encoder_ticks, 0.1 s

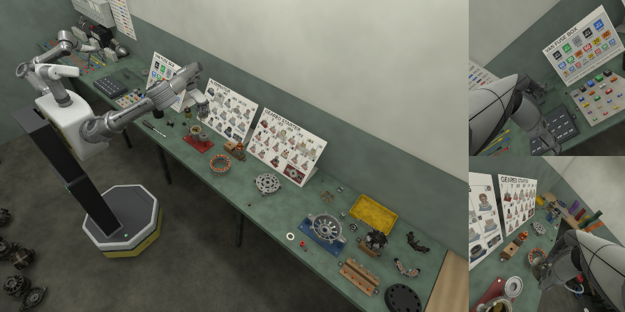R joints 122 71 -122 90 -89 102 -63, 571 -420 279, -11 -7 -99, -1 -100 7, 5, tips 17 36 123, 18 66 124, 7 48 68, -11 46 60. L joints -9 86 44 138 87 -89 42, 431 459 305, 0 0 -100, -100 0 0, 104, tips 9 10 133, 25 -112 135, 6 -113 135, -11 -113 131. Torso joints 700. Base. Camera -191 -1310 1254, 50 42 -76, 66 -75 2
3438,2855,663,3072,1030,3207,1335,5,17,36,123,18,66,124,7,48,68,-11,46,60,1941,3021,2545,3614,3040,1033,2531,104,9,10,133,25,-112,135,6,-113,135,-11,-113,131,700,0,0,2048

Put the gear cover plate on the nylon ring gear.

3437,2856,662,3071,1030,3205,1333,0,16,49,118,20,53,118,7,48,67,-11,46,61,1942,3024,2543,3615,3040,1035,2533,104,9,10,133,25,-112,135,6,-113,135,-11,-113,131,700,-1,35,2047
